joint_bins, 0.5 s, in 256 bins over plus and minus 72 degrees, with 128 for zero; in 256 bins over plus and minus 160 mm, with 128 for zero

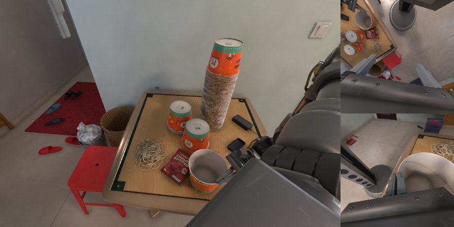R joints -36 103 -48 123 19 25 -158, 211 -383 144, 25 76 -60, 97 -23 10, 3. L joints 160 -10 -147 67 76 93 -69, 386 -28 692, 0 0 -100, 0 100 0, 110. Torso joints 800. Camera 116 -54 744, 58 -47 -66, -63 -78 0

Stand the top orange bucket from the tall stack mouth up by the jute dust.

128 128 128 128 128 129 128 47 128 128 128 128 128 128 128 255 128
